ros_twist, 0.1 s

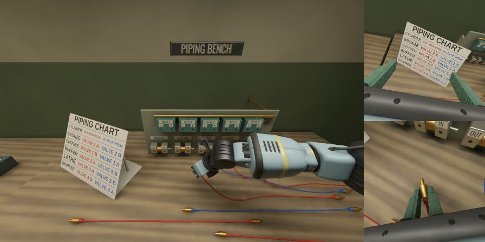R 533 -67 944, 40 31 -86, 59 -80 -1, 15. L 360 516 1252, 83 -9 -55, -11 -99 0, 110. Base. Camera 171 0 1403, 87 0 -49, 0 -100 0

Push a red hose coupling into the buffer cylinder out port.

right_twist: {linear: {x: 0.042, y: -0.045, z: 0.015}, angular: {x: -0.04, y: 0.00, z: -0.73}}
right_gripper: {position: 0.000}
left_twist: {linear: {x: 0.000, y: 0.000, z: 0.000}, angular: {x: 0.00, y: 0.00, z: 0.00}}
left_gripper: {position: 0.110}
cmd_vel: {linear: {x: 0.000, y: 0.000}, angular: {z: 0.00}}
